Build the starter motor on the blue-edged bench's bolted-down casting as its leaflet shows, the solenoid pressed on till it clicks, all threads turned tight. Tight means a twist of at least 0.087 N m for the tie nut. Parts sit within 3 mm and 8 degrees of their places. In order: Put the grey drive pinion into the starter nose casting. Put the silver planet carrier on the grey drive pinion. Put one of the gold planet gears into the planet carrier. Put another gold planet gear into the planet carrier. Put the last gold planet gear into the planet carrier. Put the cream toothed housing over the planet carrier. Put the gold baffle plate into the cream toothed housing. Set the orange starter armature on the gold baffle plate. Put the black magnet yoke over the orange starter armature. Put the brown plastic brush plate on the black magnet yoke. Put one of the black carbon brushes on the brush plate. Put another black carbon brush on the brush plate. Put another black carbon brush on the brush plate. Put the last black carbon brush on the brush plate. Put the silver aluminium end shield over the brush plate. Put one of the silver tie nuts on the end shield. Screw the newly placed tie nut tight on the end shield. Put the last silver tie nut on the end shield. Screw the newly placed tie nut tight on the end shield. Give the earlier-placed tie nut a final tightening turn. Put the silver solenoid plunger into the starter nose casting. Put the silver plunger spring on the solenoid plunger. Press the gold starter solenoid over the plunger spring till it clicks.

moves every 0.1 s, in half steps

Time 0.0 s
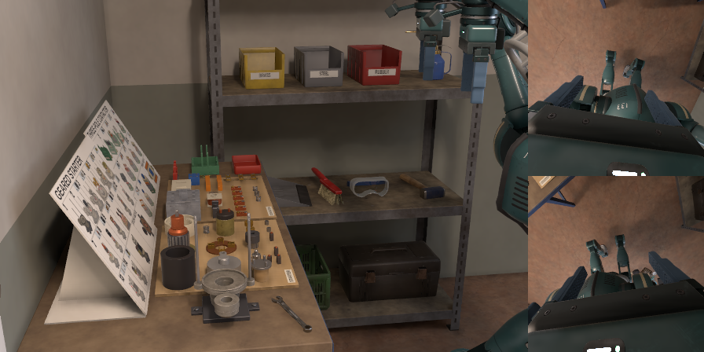C517 R591551596500600499516500599110e644526641 L595550529501600500515500599110e620526466

hold
B503501502
B510505506
B520510511
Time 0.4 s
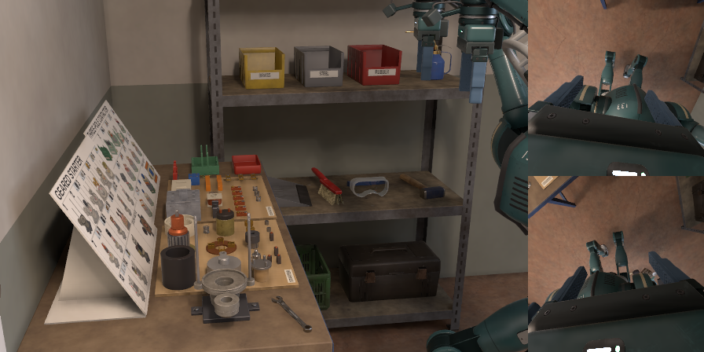C517 R588551595500600499515501599110e642526640 L593550528500600500514500599110e619526465

B530516517
B539520523
B547524527
B553527530
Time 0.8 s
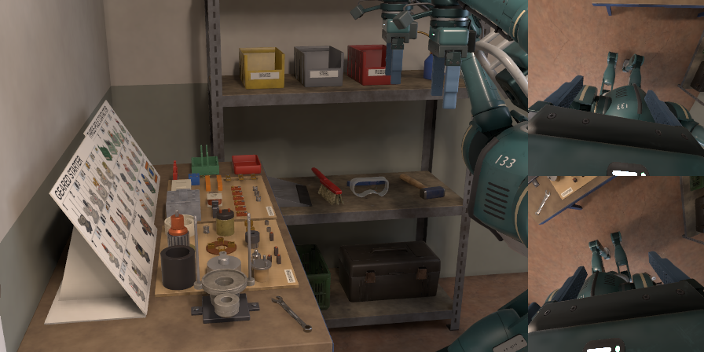C517 R567551583500600499508501600110e620526633 L576550517500600500507500600110e608526457

B557530533
B559531535
B560532536
B560531535
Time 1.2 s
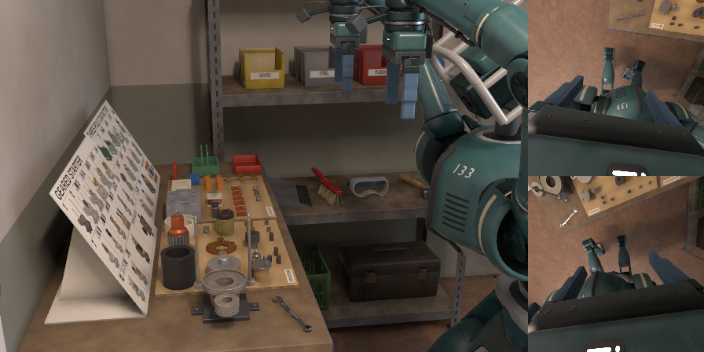C517 R536551562501600499498501600110e585526618 L553550498501600500496500600110e591526442

B557530533
B552527530
B546524527
B538520523
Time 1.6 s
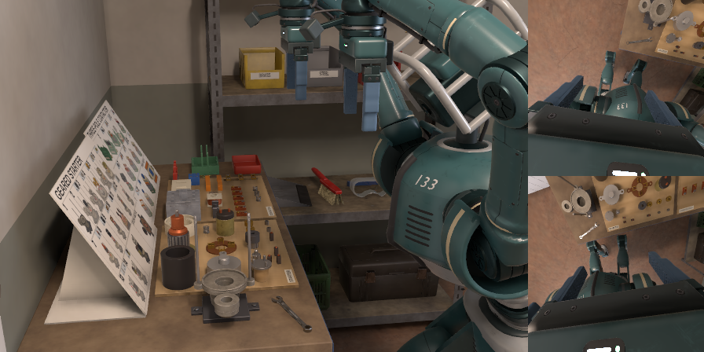C517 R513551543501600500489500599110e555526602 L535550480501600500488500599110e577526427

B530516518
B521510513
B511505507
hold
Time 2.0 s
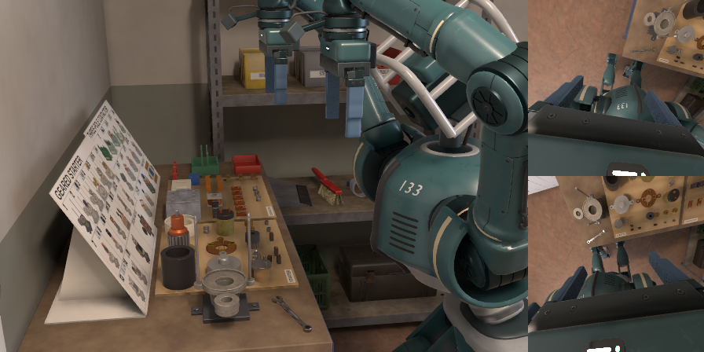C517 R505551535501600500486500599110e542526594 L529550473501600500485500599110e572526420

hold
hold
hold
R498502502 L500500498
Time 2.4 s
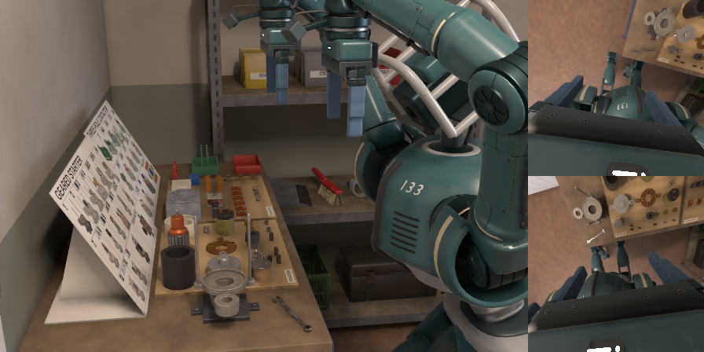C517 R505551536501600500486500599110e543526594 L529550473501600500485500599110e572526420

R494508512e488510514 L502500486e494510484
R484520524e478522528 L506500468e490520468
R470536542 L505500442e508524458
R463546558 L509500422e544516462
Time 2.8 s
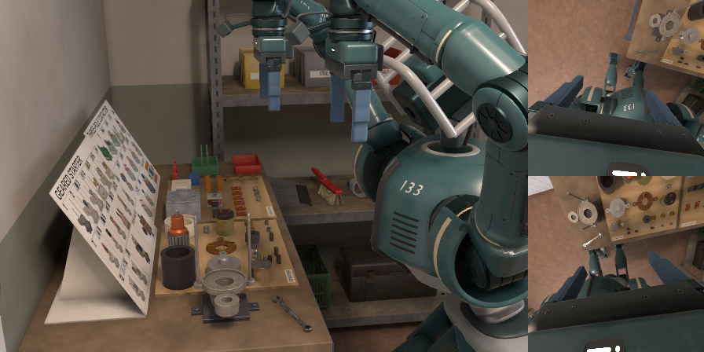C517 R501557542501600500486501599110e539530599 L530550464501600500484500599110e572530414

R461552568 L511502426e560508471
R463550566 L506502456e538504486
R474534542 L500500486500500500500
R490512514 L498500500
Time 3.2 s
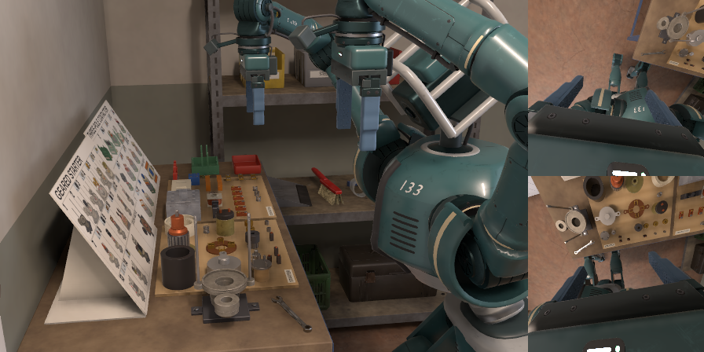C517 R494565553501600499486501599110e537537609 L531550457501600501484499599110e580531410

hold
hold
hold
hold
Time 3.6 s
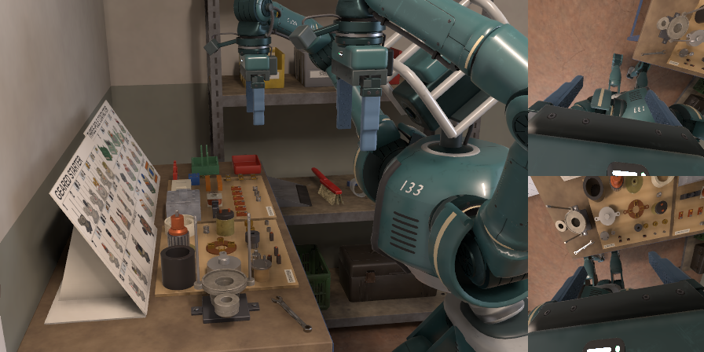C517 R494565553501600500486500599110e537537609 L532550456500600501484499599110e580531410

hold
hold
L500500502
hold
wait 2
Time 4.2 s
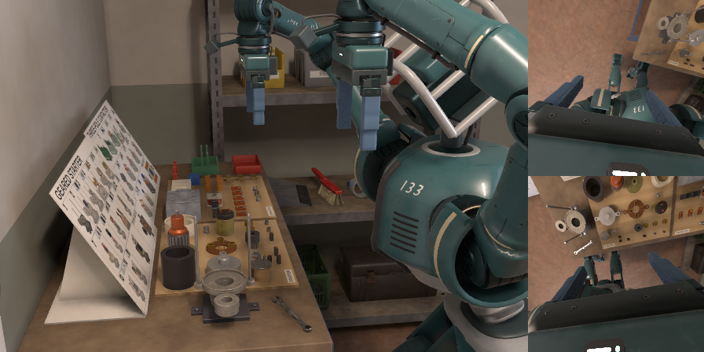C517 R494565553501600500486500599110e537537609 L532550457500600501484499599110e580531411

R498514508500504500460
R498532516500508502460
R496558528500514500460e494534538
R494576536500522500460e490548550
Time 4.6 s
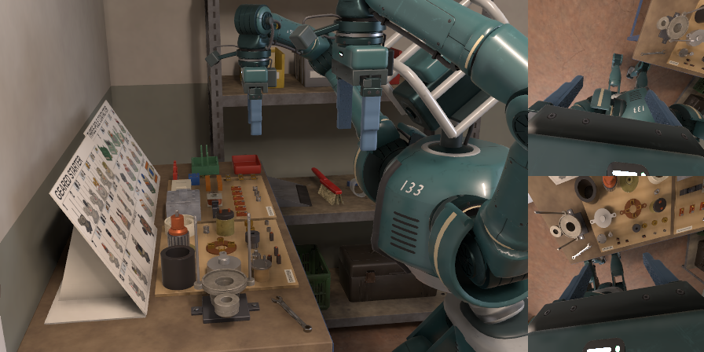C517 R494574557500600500494500600087e537540613 L532550457500600501484499599110e580531411

R494590540500526500462e494554552 L500500500
R494592542500528500500e494562554
R494594542500530500500
R494594544500532500500
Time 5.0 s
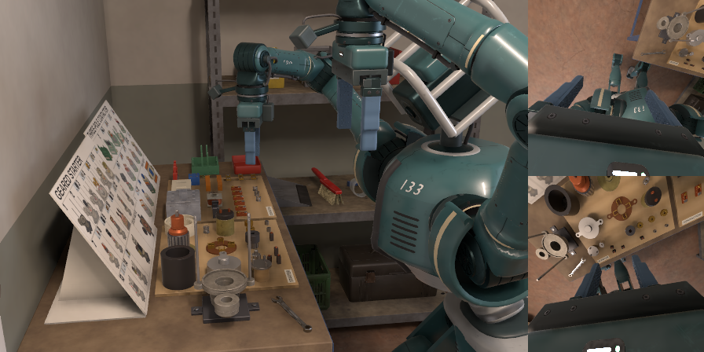C517 R492594566500600500515500599053e536553625 L532550457500600501484499599110e580531410

R494594542500532500500
R494594540500532502500e504568538
R496594536500530500500e506564534
R496596534500530500500
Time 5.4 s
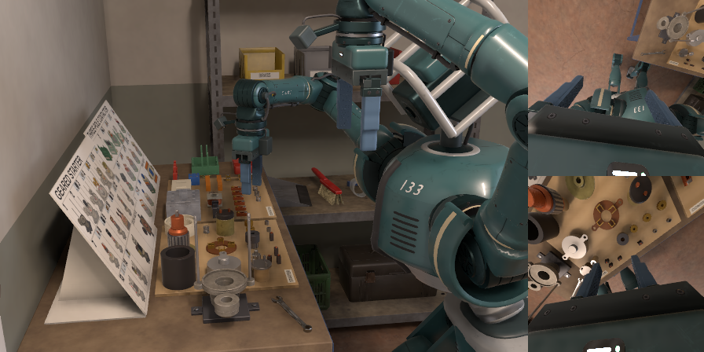C517 R491614575500600500538500593053e537567633 L532550457500600501484499599110e580531410

R496596528500528500500e508560526
R496594524500526500500e504560520
R498582516500522500500e502550514
R498568510500518502500
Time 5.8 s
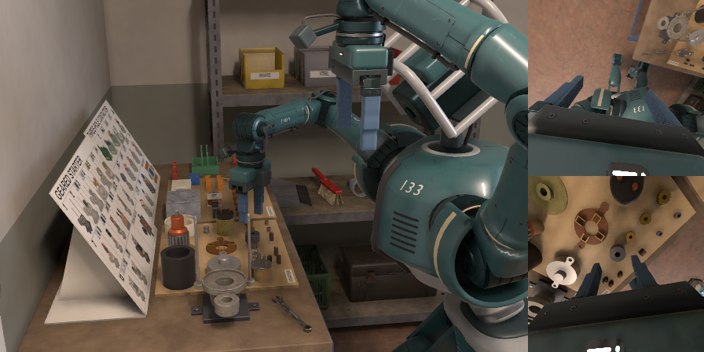C517 R491633579501600500554500584053e538578637 L532550457500600501484499599110e580531410

R500544504500512502500
R500528502
R500512500
hold
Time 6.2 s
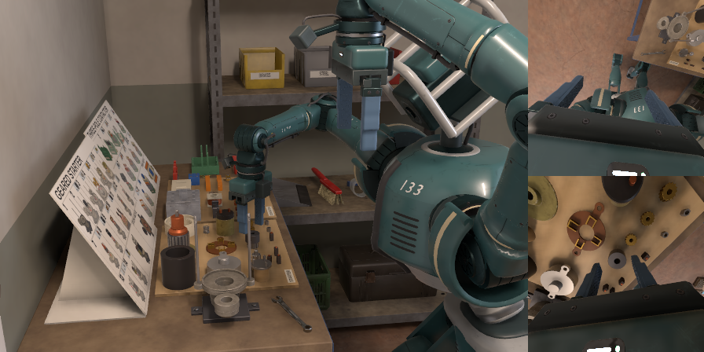C517 R491638579500600500557500582053e538581638 L532550457500600501484499599110e580531410

R500500500
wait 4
R502512502500502498500
R504522502
R502524502
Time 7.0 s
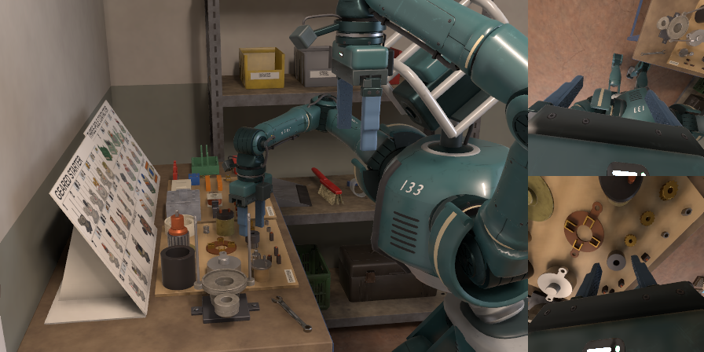C517 R491641580501600500558499582053e538582638 L532550457500600501484499599110e580531410

R502520500e500512502
Re498510500
R500504500
hold
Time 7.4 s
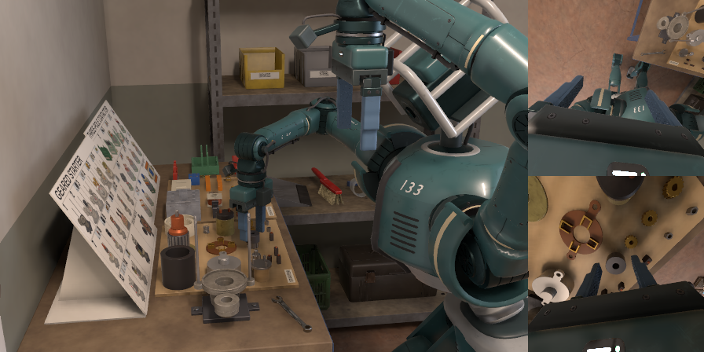C517 R491643580501600500558500582053e538583638 L532550457500600501484500599110e580531411

hold
R500500500500500500474
hold
hold
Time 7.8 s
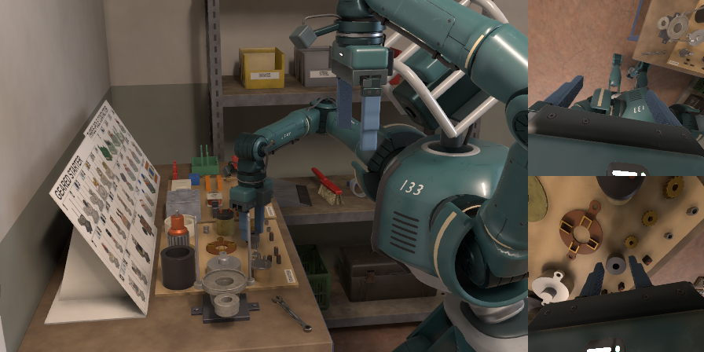C517 R491643580501600500558500582040e538583638 L532550457500600501484500599110e580531410

hold
hold
hold
R500496500500500500492
R500480500
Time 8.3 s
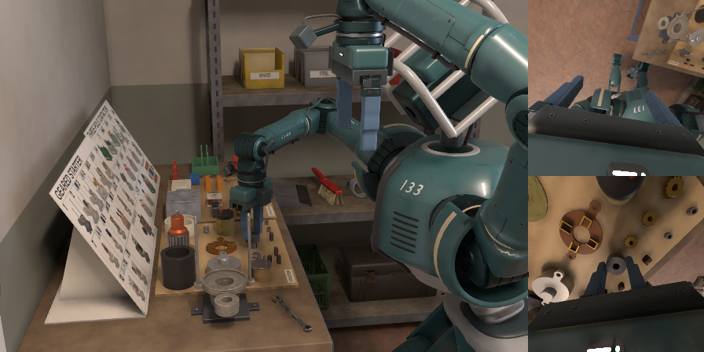C517 R491643580501600500558499582034e538583638 L532550457500600501484500599110e580531410

R500460496
R496434482
R492414464
R487414440
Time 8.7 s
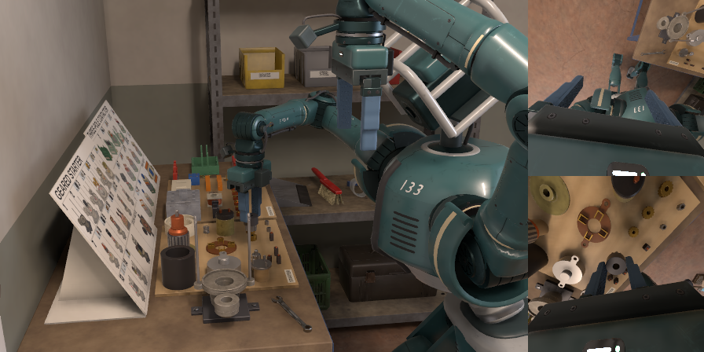C517 R490628574501600500558500582034e536579636 L532550457500600501484500599110e580531410

R485428420
R483442406e439432437
R481454400e439436427
R481462396e441444421
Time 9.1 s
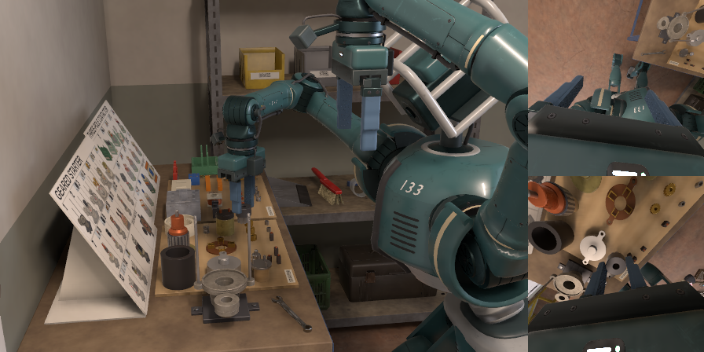C517 R487616554501600501558499582034e523565623 L532550457500600500484500599110e580531411

R481466394e443454415
R479470394e449460410
R479472392e455466406
R479480390e459472402
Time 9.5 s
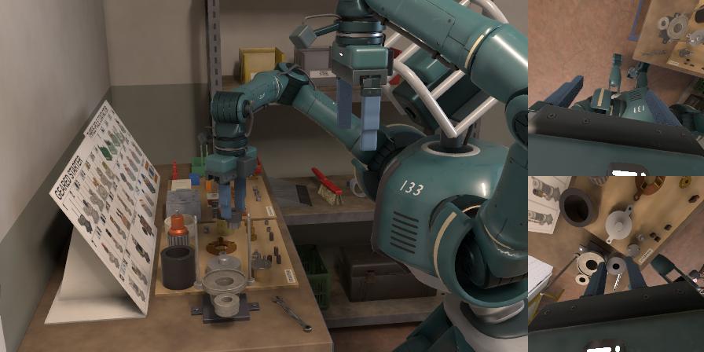C517 R483610531501600501558499582034e512556604 L532550457500600501484500599110e580531411

R479494392e461482402
R481522402498498500500e463498412
R483550418
R490568450
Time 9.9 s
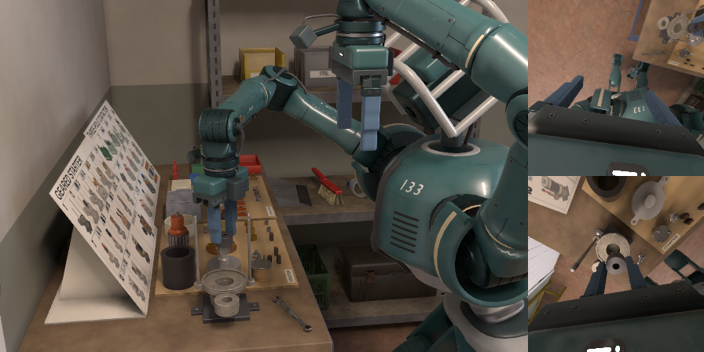C517 R480617512501600500557499582034e505555584 L532550457500600501484500599110e580531410

R496570482
R498556500
R498536502
R500516500
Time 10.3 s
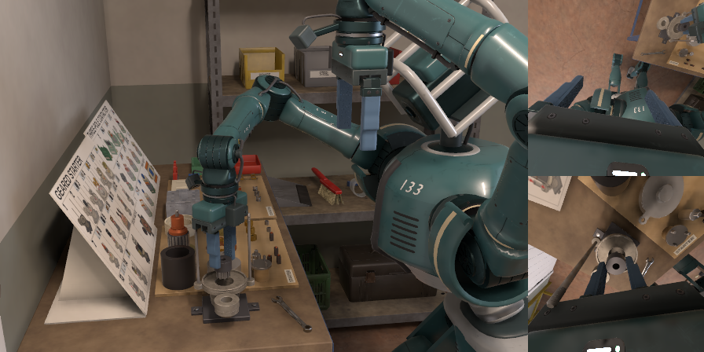C517 R479627511501600500557500582034e501560582 L532550457500600501484500599110e580531410

hold
hold
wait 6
R500500500
R502502500
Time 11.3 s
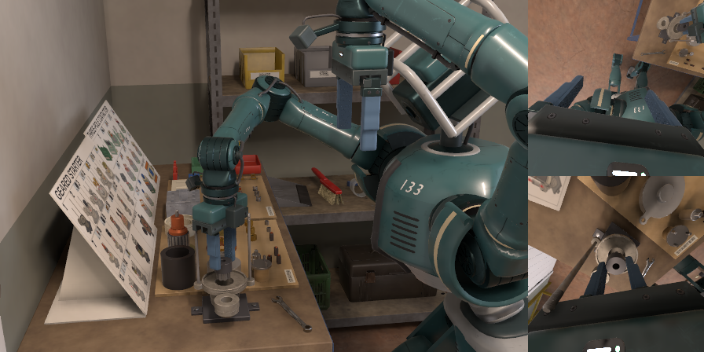C517 R479627511501600500557500582034e501561582 L532550457500600501484499599110e580531410

R504506500
R502508500
R500506500
R500504500
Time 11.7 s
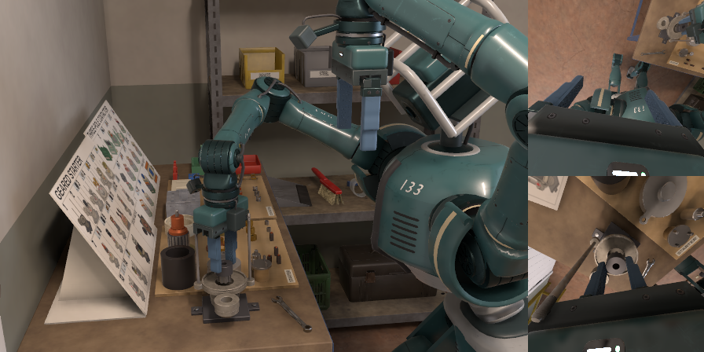C517 R480629511501600500557500582034e501561582 L532550457500600501484499599110e580531410

hold
R500502500
R500504500
hold
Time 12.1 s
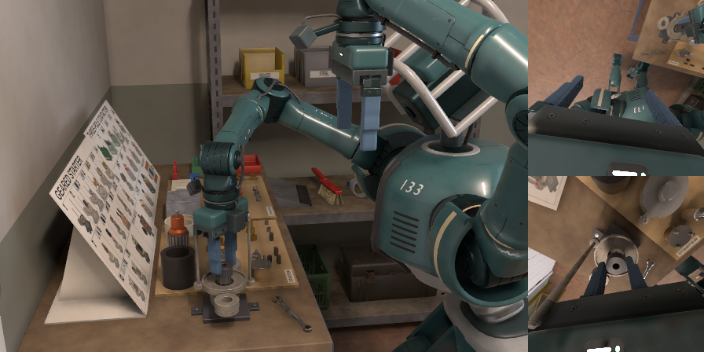C517 R480630511501600500557500582034e501561582 L532550457500600501484499599110e580531410

R500504500
R500508500
R502510500
R500510500
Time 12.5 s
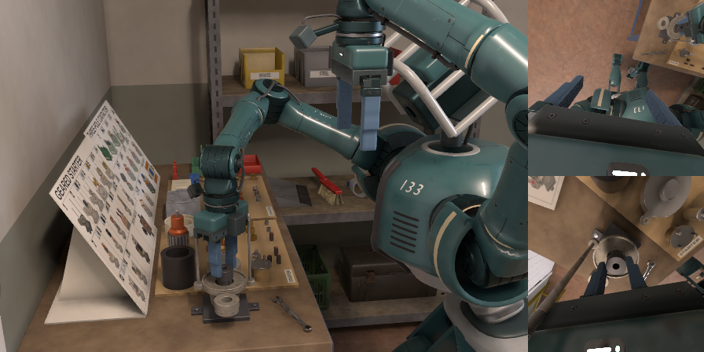C517 R480632511501600500557500582034e500562582 L532550457500600501484500599110e580531410

R500508500
R500506500
R500504500
R500502500
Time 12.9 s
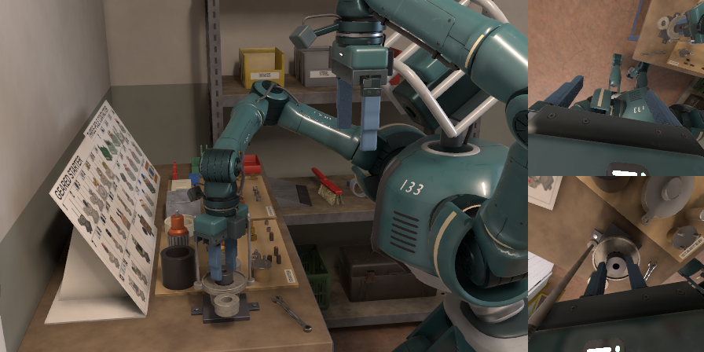C517 R480633511501600500557500582034e500563582 L532550457500600501484499599110e580531410

R500502500
R500502500
R502502500
R502502500
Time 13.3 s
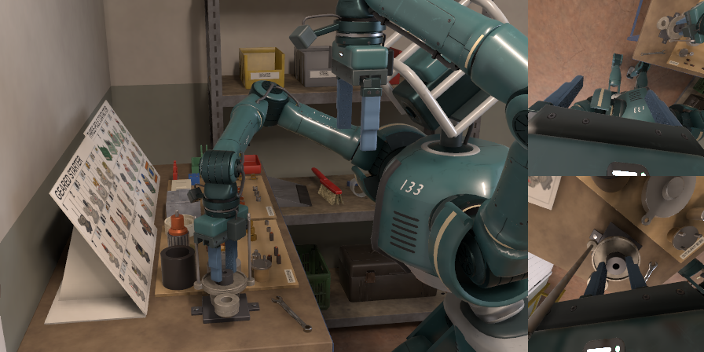C517 R480634511501600500557500582034e500563582 L532550457500600501484500599110e580531410

R500504500e502496496
R500508500
R500508500
R500508500
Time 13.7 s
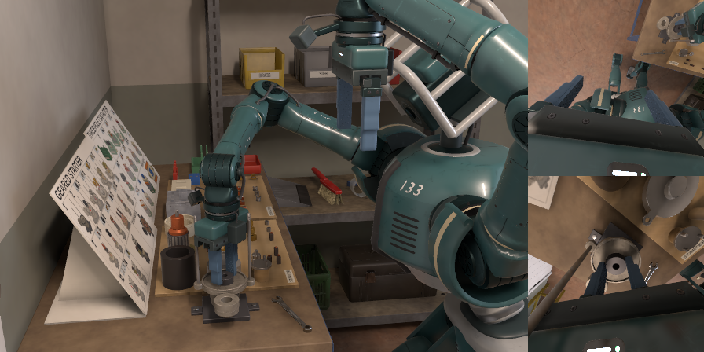C517 R480635511501600500557500582034e500563582 L532550457500600501484499599110e580531411

hold
R500504500
hold
hold
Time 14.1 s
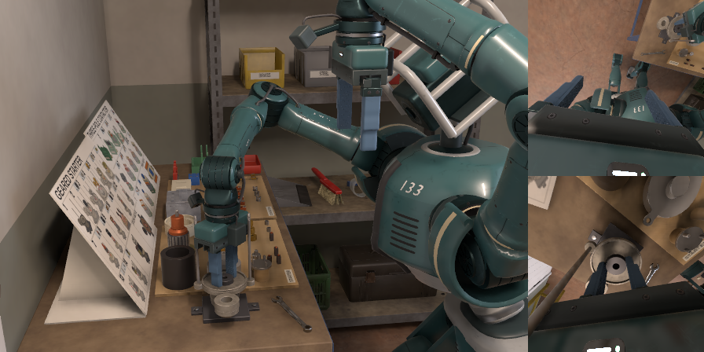C517 R480636511501600500557500582034e500564582 L532550457500600501484499599110e580531411

hold
R500500500500500500510
R500500500500500500508
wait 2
R500498500
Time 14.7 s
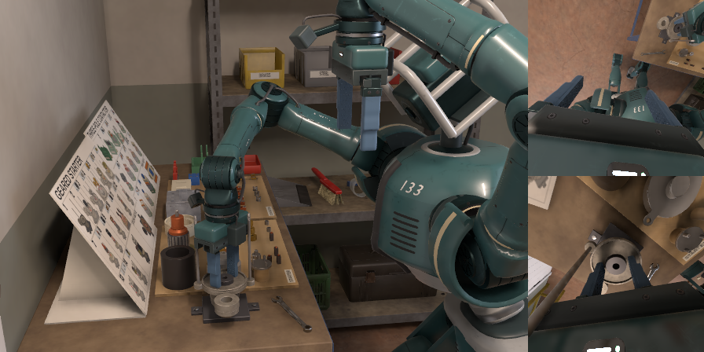C517 R480636511501600500557500582042e500564582 L532550457500600501484500599110e580531411

R500484500
R500466500
R500450500
R500438500
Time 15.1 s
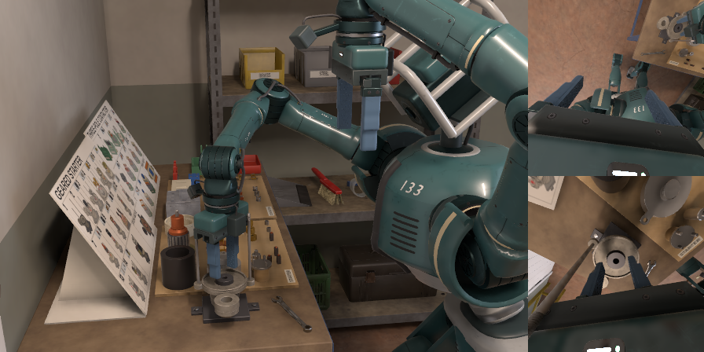C517 R480630511501600500557500582042e501561582 L532550457500600501484499599110e580531411

R502426500
R504422506500502500500e520464504
R516426524500504500500
R528436546500506500500
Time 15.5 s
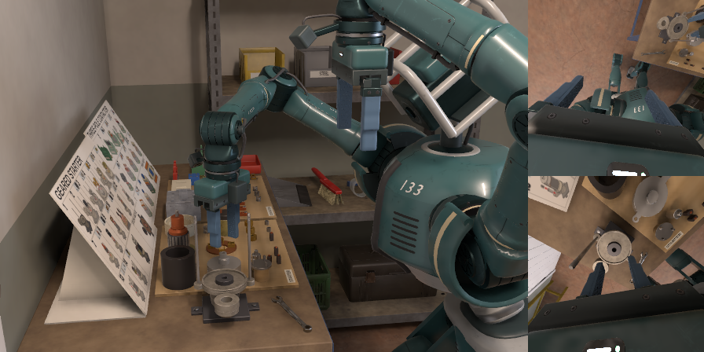C517 R481614513501600500558500581042e505554585 L532550456500600501484499599110e580531410

R541470566500506500500
R547510576502506500500
R549540578502506500500
R545554572500506500500
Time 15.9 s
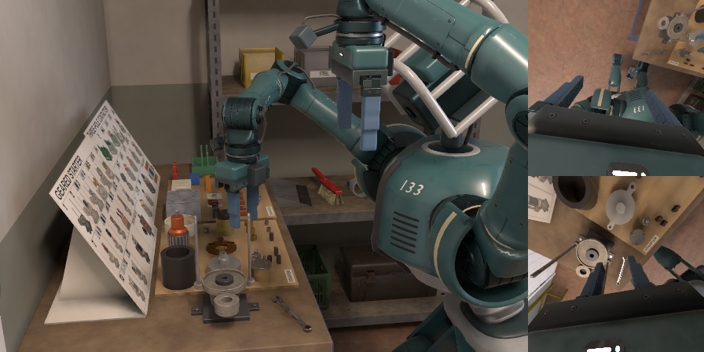C517 R490614528500600500562500579042e511555601 L532550457501600501484499599110e580531410

R539568560500506498500e521526560
R530576546502506498500e512526542
R520572530e504524526
R510562516500502500500
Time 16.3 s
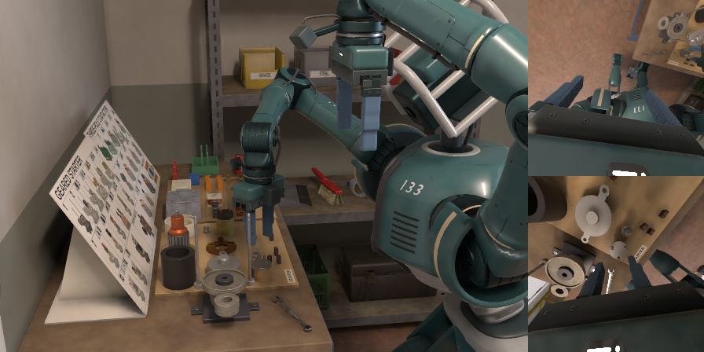C517 R497628538501600500565499576042e514561610 L532550457500600501484499599110e580531410

R504544508500502500500
R502528502
R500514500
hold
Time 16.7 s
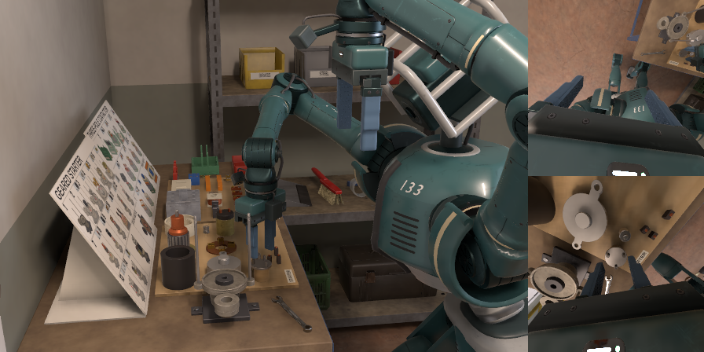C517 R497635539501600500565499576042e513563611 L532550457500600501484499599110e580531410

hold
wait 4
R500500500500500500520
hold
hold
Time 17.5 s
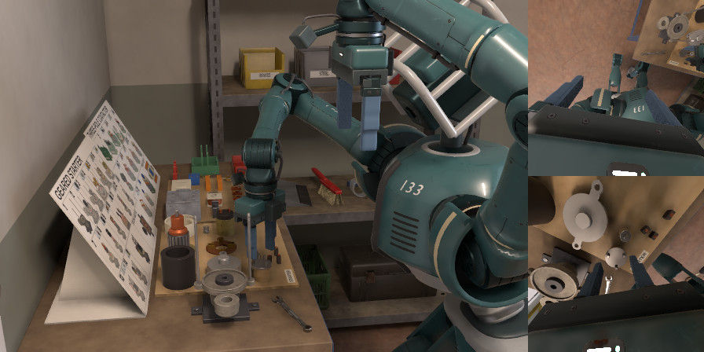C517 R497635539501600500565499576052e513563611 L532550457500600501484500599110e580531411

hold
hold
hold
R500506500
R500516500
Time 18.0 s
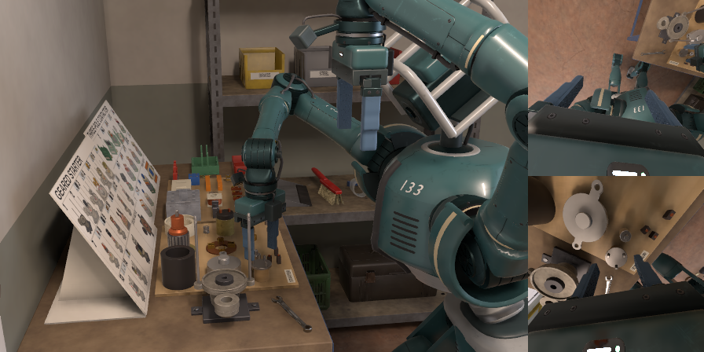C517 R497636539501600500565499576062e513563611 L532550457500600501484499599110e580531411

R500524500498502500500
R500530500
R500528502
R500522500
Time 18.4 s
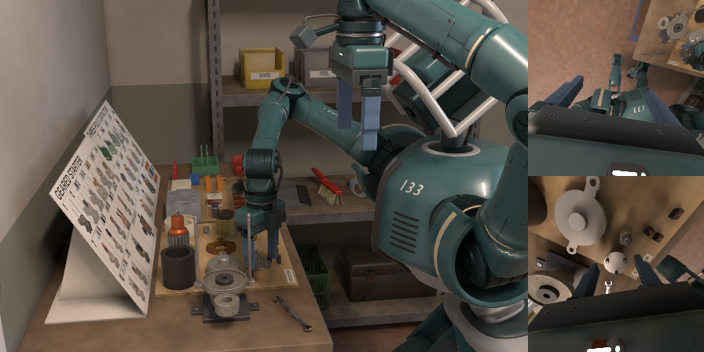C517 R497641539501600499566500575062e511566611 L532550457500600501484499599110e580531410

R500512500
R502506500
hold
R500500500
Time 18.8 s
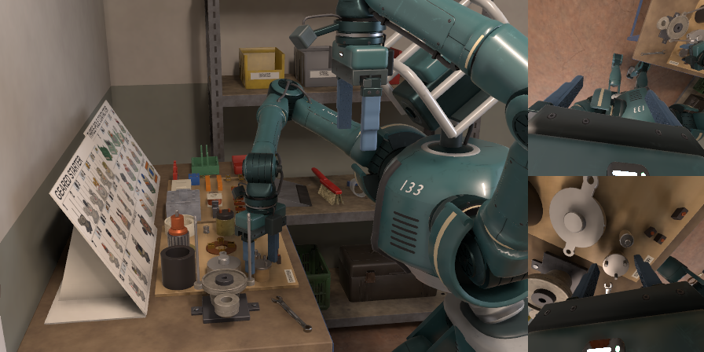C517 R497643539501600500566500575062e511567611 L532550457500600501484499599110e580531410

hold
R500500500500500500474
hold
hold
hold
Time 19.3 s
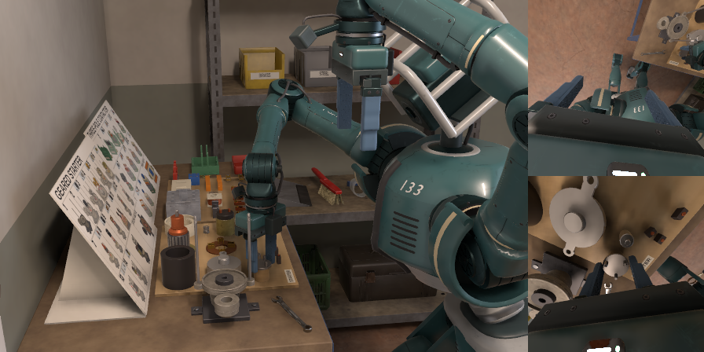C517 R497643539501600500566500575043e511567611 L532550457500600501484499599110e580531410

hold
hold
R500492500500500500494
R500480500
R500468500
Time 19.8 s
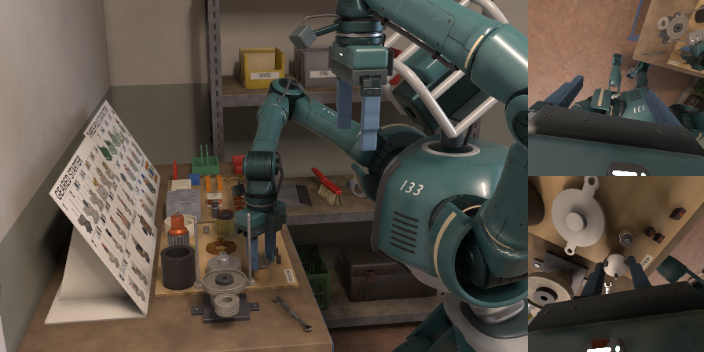C517 R497641539501600499566500575042e512566611 L532550457500600501484499599110e580531410

R500462500
R498450498e512478500
R498432498e516470498
R492418488e512464488
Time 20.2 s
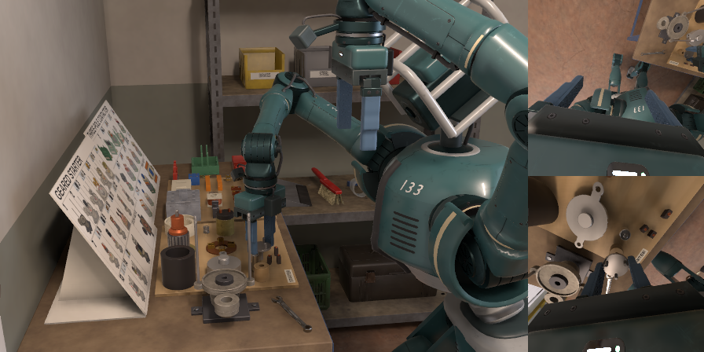C517 R497631539501600499566500575042e514562612 L532550457501600501484500599110e580531410

R482412472e502462472
R470418452e490462450
R459430436500498500500
R453450424
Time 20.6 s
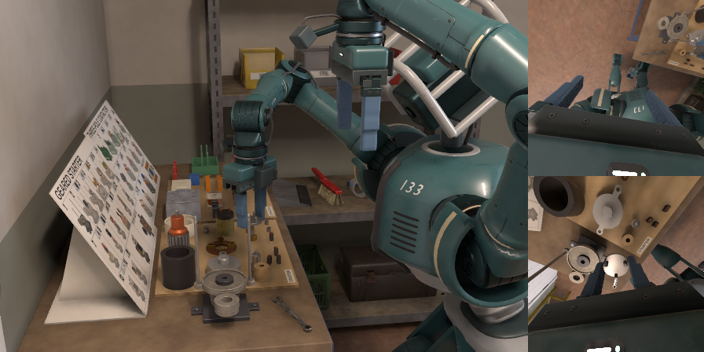C517 R491613530501600500566500576042e513554602 L532550457500600501484500599110e580531410

R449468418
R451500422
R457538434
R470566454e474522452
